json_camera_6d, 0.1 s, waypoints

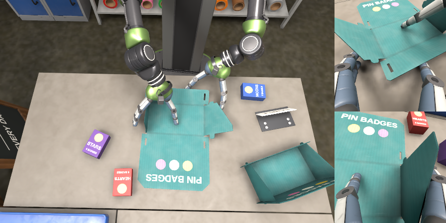R -40 34 811, -12 89 44, -97 -2 -22, 126, tips 0 -75 145, 12 74 146, -12 74 147. L 140 -56 855, -36 85 37, -84 -47 25, 126, tips 0 75 146, 12 -74 147, -12 -74 147. Base. Camera 1596, 1 -38 -93
{"right": {"position": [-0.040, 0.034, 0.811], "rotation": [0.189, 0.453, -0.871, -0.975, -0.021, -0.222], "gripper": 0.126, "thumb": [0.000, -0.075, 0.145], "index": [0.012, 0.074, 0.146], "middle": [-0.012, 0.074, 0.147]}, "left": {"position": [0.140, -0.056, 0.855], "rotation": [-0.392, 0.222, -0.893, -0.845, -0.471, 0.254], "gripper": 0.126, "thumb": [0.000, 0.075, 0.146], "index": [0.012, -0.074, 0.147], "middle": [-0.012, -0.074, 0.147]}, "base": [0.000, 0.000, 0.000]}

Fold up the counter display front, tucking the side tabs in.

{"right": {"position": [-0.042, 0.037, 0.823], "rotation": [0.219, 0.463, -0.859, -0.966, -0.022, -0.258], "gripper": 0.126, "thumb": [0.000, -0.072, 0.146], "index": [0.012, 0.075, 0.147], "middle": [-0.012, 0.074, 0.147]}, "left": {"position": [0.120, -0.050, 0.842], "rotation": [-0.392, 0.228, -0.891, -0.848, -0.464, 0.254], "gripper": 0.126, "thumb": [0.000, 0.074, 0.146], "index": [0.012, -0.074, 0.147], "middle": [-0.012, -0.074, 0.147]}, "base": [0.000, 0.000, 0.000]}
